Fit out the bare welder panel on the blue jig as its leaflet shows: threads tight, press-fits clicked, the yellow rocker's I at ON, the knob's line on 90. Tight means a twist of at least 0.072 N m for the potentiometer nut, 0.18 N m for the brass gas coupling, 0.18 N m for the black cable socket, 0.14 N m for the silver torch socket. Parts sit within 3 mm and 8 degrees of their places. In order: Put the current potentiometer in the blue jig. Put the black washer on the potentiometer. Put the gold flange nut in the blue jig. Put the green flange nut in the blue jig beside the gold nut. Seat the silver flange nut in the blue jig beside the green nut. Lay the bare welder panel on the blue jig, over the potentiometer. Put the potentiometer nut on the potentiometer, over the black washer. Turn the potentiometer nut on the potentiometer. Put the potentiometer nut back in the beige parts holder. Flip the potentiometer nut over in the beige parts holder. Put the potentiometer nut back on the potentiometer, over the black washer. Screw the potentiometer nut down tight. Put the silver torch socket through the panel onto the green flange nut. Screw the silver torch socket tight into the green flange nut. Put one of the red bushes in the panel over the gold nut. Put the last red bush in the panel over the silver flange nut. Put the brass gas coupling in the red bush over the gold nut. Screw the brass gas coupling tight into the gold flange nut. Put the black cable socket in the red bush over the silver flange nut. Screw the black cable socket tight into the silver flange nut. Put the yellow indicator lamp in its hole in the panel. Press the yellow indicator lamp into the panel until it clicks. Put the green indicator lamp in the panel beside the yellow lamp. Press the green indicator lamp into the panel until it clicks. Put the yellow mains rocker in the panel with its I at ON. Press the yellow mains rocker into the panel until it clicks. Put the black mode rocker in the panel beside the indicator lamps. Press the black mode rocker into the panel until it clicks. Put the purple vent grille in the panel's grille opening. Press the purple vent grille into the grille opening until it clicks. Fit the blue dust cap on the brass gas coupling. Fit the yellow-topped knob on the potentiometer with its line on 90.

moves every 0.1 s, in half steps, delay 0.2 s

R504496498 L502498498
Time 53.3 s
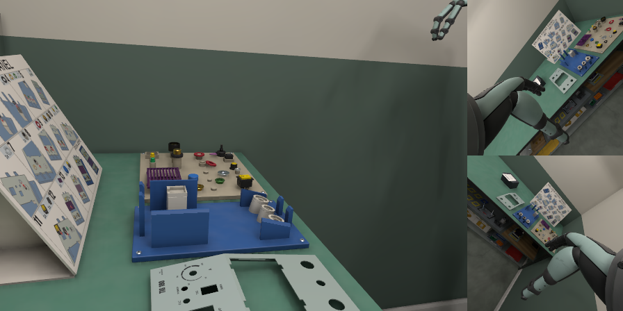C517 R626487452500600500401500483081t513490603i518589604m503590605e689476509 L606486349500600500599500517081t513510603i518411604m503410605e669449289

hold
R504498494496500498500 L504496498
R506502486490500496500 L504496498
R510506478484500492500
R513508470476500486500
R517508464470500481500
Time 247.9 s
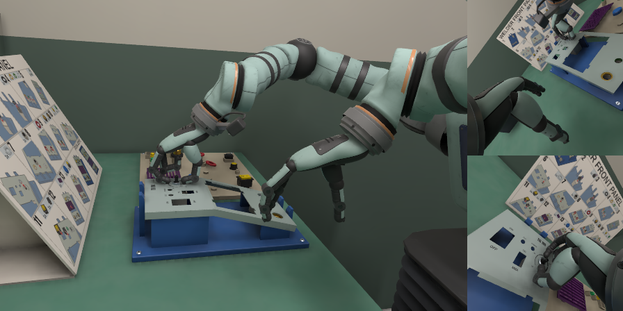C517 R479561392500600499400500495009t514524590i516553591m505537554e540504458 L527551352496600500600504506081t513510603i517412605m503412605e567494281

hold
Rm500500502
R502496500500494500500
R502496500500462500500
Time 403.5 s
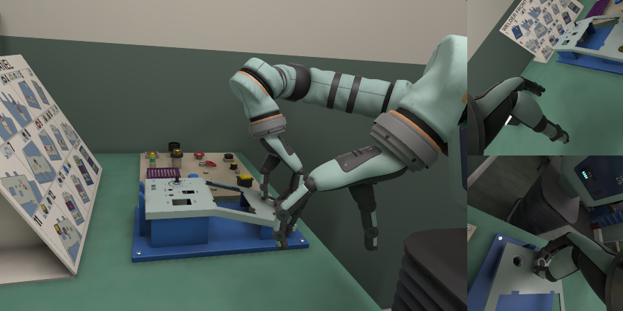C517 R523564392473596494592524468013t513525604i521550605m505552605e540518465 L529550333500600500600500498081t513510603i517412605m503412605e582498263

R502496502468606494500
R502498502468606494500
R502498502468606494500
R502498502470600494500
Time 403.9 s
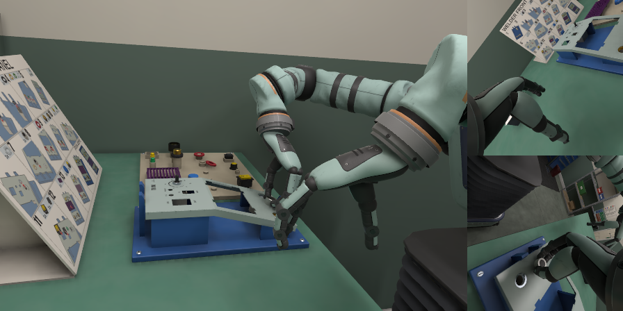C517 R523565392472596495543507410013t512526604i520550605m505553605e548519480 L529549333500600500600500498081t513510603i517412605m503412605e583498263

R502498502470596494500
R504498501470596494500
R504498501470600494500
R502496502470604494500
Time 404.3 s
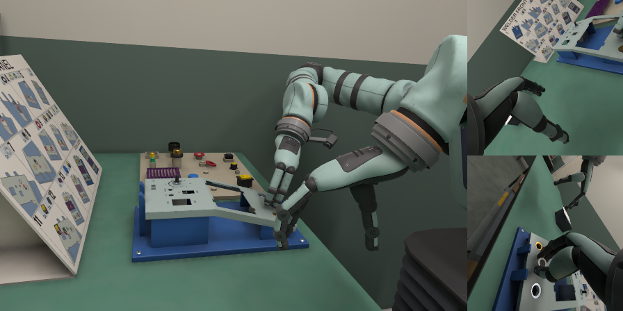C517 R523565392473596495469486406013t512526603i520551605m505553605e555517488 L529549333500600501600500498081t513510603i517412605m503412605e582498263

R502496502468606494500t503513496i499491497m500489496
R502498502469606496500e439518412
R502498502473604495500
R502496500481574498500
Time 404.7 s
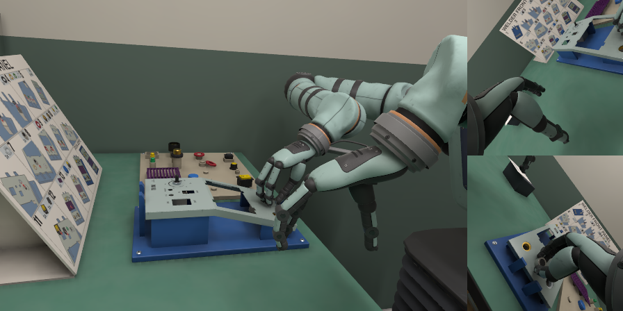C517 R523565392474596494417474451013t513527603i520551605m505554606e549524481 L529550333500600500600500498081t513510603i517412605m503412605e582498263

R504496499494532501500
hold
R504496501500500500500
hold
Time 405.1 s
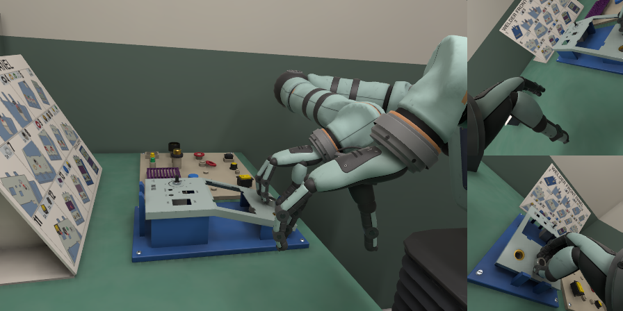C517 R523565392473596494404473504013t514526604i521551605m506553606e540522466 L529550333500600500600500498081t513510603i517412605m503412605e582498263

hold
R504496501502498500500t500512496m499492496
R504496501502494500500t500506499i499496499m500496499
R504496501507478503500t500499500i500501500m501500500
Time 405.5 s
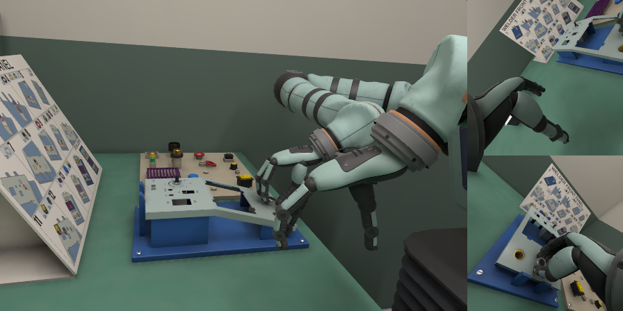C517 R523565392473596494404473504013t514526604i521551605m506553606e540522466 L529549333500600500600500498081t513510603i517412605m503412605e582498263

R504496501513456503500t500499500m500501500
R504498501519432504500t500499500i500502500m500502500
R502498502524412505500t500498500i500502500m500502500
R502496502528402507500t500497500i500502500m500502500
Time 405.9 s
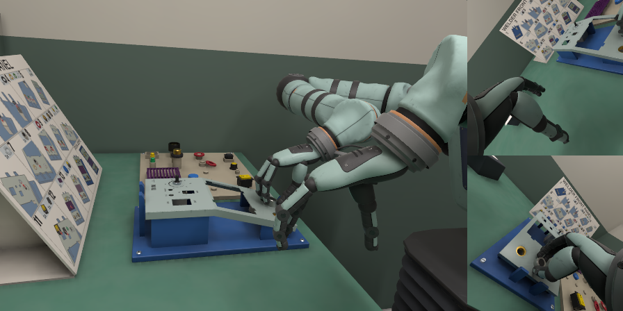C517 R523565392473596494406473479016t514525604i521553606m506554606e542524471 L529549333500600500600500498081t513510603i517412605m503412605e582498263

R502496502528398507500t500498500
R502496502526398507500t500500499i500501499m500501499
R500494502526400507500
R500494500526402507500t500501500
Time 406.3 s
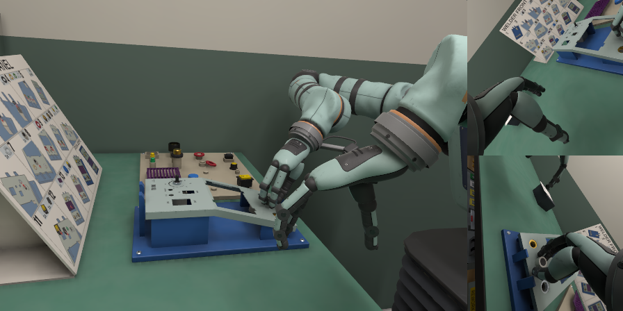C517 R523565393474596496447482417021t514522604i522555606m506557606e553522486 L529549333500600500600500498081t513510603i517412605m503412605e582498263

R498494498524402505500
R500494498526402505500m500499500
R502494500527400505500i500501500m500500501
R502494500527400505500t499499500i499501500m499500500
